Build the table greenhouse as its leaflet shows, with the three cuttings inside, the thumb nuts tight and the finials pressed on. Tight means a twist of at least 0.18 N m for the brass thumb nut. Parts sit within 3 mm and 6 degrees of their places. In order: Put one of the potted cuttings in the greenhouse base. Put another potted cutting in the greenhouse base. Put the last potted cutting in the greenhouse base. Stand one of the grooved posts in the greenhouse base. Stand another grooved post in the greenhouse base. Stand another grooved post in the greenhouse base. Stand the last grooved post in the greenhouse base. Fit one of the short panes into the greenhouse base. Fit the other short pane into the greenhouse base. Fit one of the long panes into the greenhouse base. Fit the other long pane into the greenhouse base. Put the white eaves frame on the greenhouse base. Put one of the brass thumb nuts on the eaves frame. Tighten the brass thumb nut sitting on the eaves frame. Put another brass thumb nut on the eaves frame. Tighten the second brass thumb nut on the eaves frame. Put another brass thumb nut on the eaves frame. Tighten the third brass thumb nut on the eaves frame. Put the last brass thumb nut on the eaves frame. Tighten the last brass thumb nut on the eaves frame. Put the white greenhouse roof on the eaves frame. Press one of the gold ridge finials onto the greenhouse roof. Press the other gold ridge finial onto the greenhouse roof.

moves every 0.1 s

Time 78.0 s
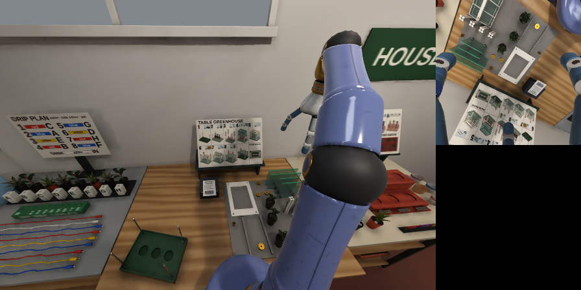C535 R574571355499600500401499489138t500423647i567538647m433538647e546542287

R500546484500497500500t500510500i491495500m509495500
R499550483500497499500t500507500i491495500m509495500
R499551482500496499500t500506500i491495500m509495500
R500551482500496500500t500505500i491495500m509495500
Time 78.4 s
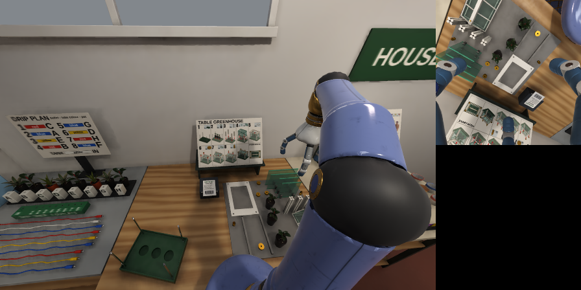C535 R574593348500600500401500484113t500434647i555532647m445532647e541539274

R500551482500497500500t500506500i491495500m509495500
R500551482500497500500t500507500i491495500m509495500
R500551482500496500500t500508500i491494500m509494500
R500551483501496499500t500508500i490494500m510494500
